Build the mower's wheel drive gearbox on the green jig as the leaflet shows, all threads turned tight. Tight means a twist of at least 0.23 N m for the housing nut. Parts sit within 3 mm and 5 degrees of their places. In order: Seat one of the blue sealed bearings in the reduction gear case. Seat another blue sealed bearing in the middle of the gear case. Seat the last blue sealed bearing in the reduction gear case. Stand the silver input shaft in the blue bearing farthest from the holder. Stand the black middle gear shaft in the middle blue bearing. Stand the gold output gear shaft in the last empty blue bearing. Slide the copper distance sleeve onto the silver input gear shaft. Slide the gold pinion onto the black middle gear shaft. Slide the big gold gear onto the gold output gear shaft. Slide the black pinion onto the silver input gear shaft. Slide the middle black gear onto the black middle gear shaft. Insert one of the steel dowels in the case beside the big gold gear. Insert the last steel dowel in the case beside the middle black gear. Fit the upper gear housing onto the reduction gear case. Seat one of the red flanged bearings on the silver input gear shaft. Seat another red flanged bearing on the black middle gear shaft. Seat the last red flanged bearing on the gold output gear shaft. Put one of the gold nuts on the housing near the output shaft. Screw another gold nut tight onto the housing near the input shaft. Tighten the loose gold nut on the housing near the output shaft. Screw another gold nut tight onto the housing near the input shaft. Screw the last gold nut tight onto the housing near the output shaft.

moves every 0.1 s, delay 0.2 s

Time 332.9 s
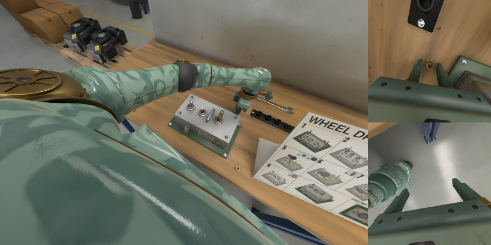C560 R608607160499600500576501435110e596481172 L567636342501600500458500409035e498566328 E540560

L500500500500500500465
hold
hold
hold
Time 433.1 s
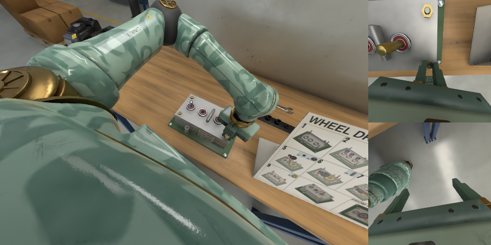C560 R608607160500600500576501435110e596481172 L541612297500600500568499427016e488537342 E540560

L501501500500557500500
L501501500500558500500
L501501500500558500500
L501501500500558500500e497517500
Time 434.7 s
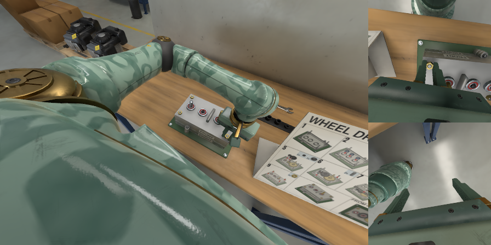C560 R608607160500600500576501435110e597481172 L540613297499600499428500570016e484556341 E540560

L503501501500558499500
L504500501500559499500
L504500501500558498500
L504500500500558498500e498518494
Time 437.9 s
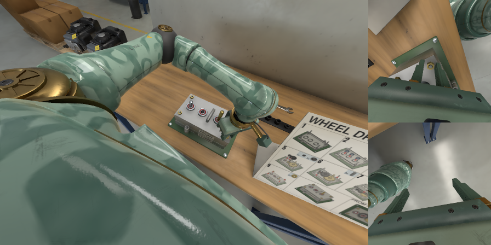C560 R608607160500600500576501435110e596481172 L541613297500600500408500460027e485550342 E540560

L500500499499440500500
L499500500500439500500
L499500500500439500500
L499500500500439500500e503488500
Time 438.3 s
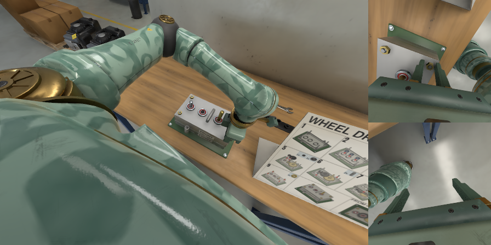C560 R608607160500600500576501435110e596481172 L541613297500600500471500404027e486545342 E540560

L500499500500439500500
L500499500500439500500
L500499500500444499500
L499500499500464499500
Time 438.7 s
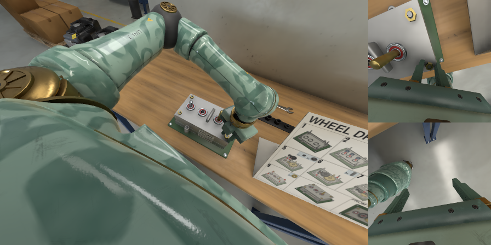C560 R608607160500600500576501435110e596481172 L541613297500600500555500417027e488539342 E540560

L499500499500486500500
hold
L500500500500500500500
hold
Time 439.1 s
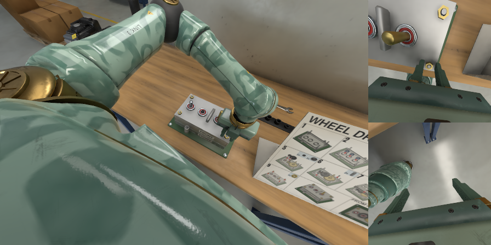C560 R608607160500600500576501435110e596481172 L541613297500600500585500448027e489535341 E540560

L499499500500500500473
hold
hold
hold
L501500500500504500500
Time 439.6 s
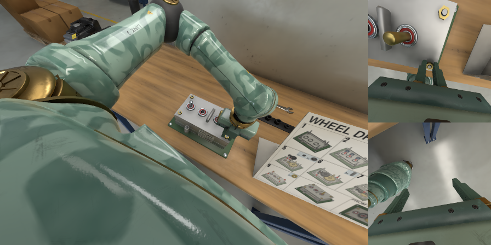C560 R608607160500600500576501435110e596481172 L541613297500600500585500448016e489535341 E540560

L501500500500524500500e498510501
L501500500500546500500
L501500500499559500500
L501499500500561500500
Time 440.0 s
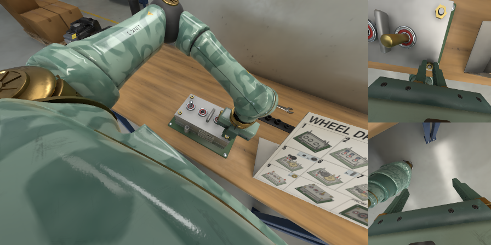C560 R608607160500600500576501435110e596481172 L541613297500600500578500437016e489536342 E540560

L501499500500561500500
L501499500500561500500
L501499500500561500500
L501499500500561500500e495517500
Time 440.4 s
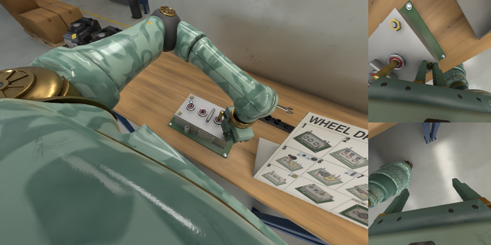C560 R608606160500600500576501435110e596481172 L541613297500600500505500400016e487542342 E540560

L501499501500562500500
L501499501500561500500
L502499501500561499500
L502499501500561499500
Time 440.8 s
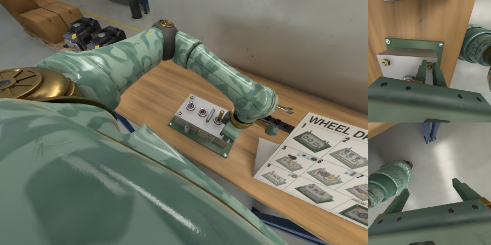C560 R608607160500600500576501435110e596481172 L541613297500600500426500432016e486548342 E540560

L502499501500561500500
L502499501500561499500e497515498
L502499501500561499500
L503499501500562499500
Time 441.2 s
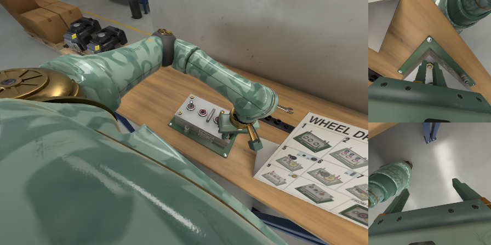C560 R608607160500600500576501435110e596481172 L540613297499600500403500523016e484555341 E540560

L503499501500561499500e497515496
L503499501500561499500
L503499501500561499500
L503499501500561499500
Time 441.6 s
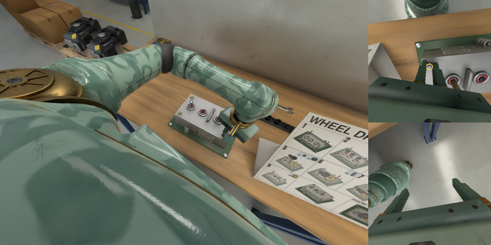C560 R608606160500600500576501435110e596481172 L540613297499600499446500584016e484559340 E540560

L504499501500562499500e498517494
L504498500500561499500e498518493
L504498500500561498500
L504498500500557498500
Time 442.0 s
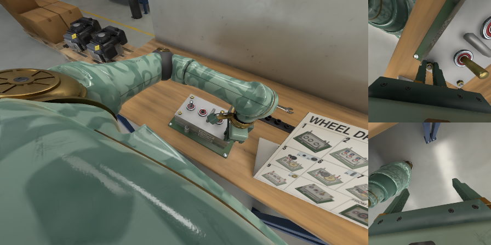C560 R608606160500600500576501435110e596481172 L540613297499600500530501595016e483564338 E540560

L504498500500537499500
L504498500500515499500
hold
hold
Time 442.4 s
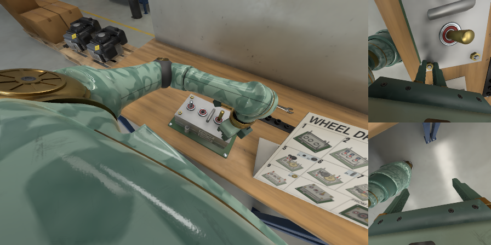C560 R608606160500600500576501435110e596481172 L540613297499600500586501551016e482570336 E540560

L503498500500500499511
hold
hold
hold
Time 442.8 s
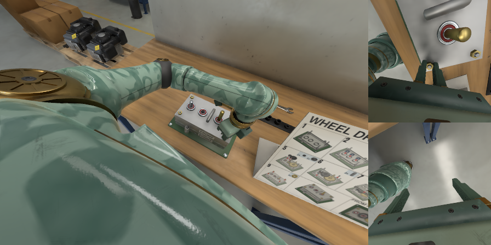C560 R608607160500600500576501435110e596481172 L540613297499600500587501548024e482570336 E540560

L499500500500496499500
L499500500500476500500
L500500499500454500500e501491504
L500499500500442500500
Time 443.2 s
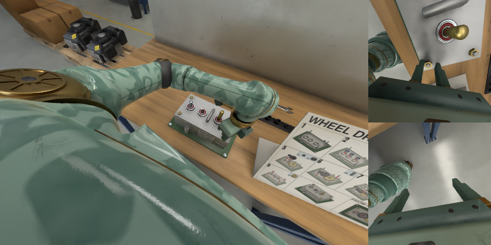C560 R608607160500600500576501435110e596481172 L541613297500600500586500550027e482570336 E540560

L499500500499440500500
L499500500499439500500
L500500500500439500500e502488504
L500499500500439500500
